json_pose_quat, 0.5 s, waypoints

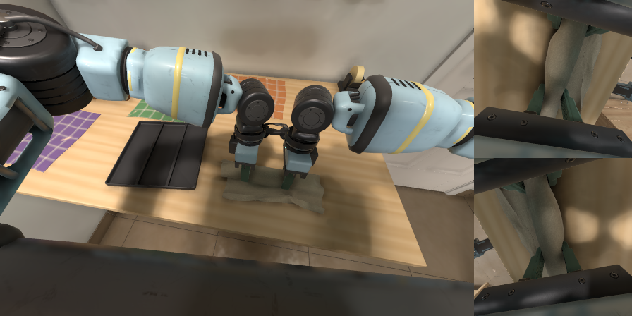R 435 -108 20, -19 2 -98, 98 -9 -19, 34. L 448 2 19, -19 1 -98, -98 9 19, 30. Base. Head 5 55. Camera 208 6 430, 57 5 -82, 9 -100 0
{"right": {"position": [0.435, -0.108, 0.020], "rotation": [0.069, -0.736, -0.671, 0.063], "gripper": 0.034}, "left": {"position": [0.448, 0.002, 0.019], "rotation": [0.065, 0.670, -0.736, -0.067], "gripper": 0.030}, "base": [0.000, 0.000, 0.000], "head": [0.087, 0.960]}

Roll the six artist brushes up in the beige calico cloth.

{"right": {"position": [0.431, -0.106, 0.027], "rotation": [0.190, -0.712, -0.653, 0.174], "gripper": 0.024}, "left": {"position": [0.444, 0.003, 0.026], "rotation": [0.176, 0.651, -0.714, -0.188], "gripper": 0.020}}
